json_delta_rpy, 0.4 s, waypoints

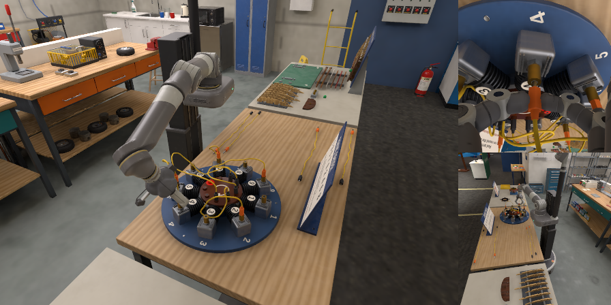R 185 -635 966, 22 44 -87, -86 51 5, 8, tips 0 -17 157, 30 104 173, 0 14 160, -30 95 176. Base. Camera 571 -1275 1644, -25 79 -56, 96 29 0

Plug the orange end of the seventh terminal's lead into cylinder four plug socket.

{"arm": {"position": {"x": 0.4, "y": 1.0, "z": -13.5}, "rotation": {"roll": 0.1, "pitch": 0.0, "yaw": 0.0}, "grip": 0.00, "thumb": {"thumb_x": 0.0, "thumb_y": 23.5, "thumb_z": -15.9}, "index": {"index_x": 0.0, "index_y": 4.0, "index_z": -3.0}, "middle": {"middle_x": 0.0, "middle_y": -38.1, "middle_z": -31.3}, "ring": {"ring_x": 0.0, "ring_y": -0.5, "ring_z": 0.5}}, "base": {"forward": 0.1, "left": 0.0, "turn_left": 0.0}}
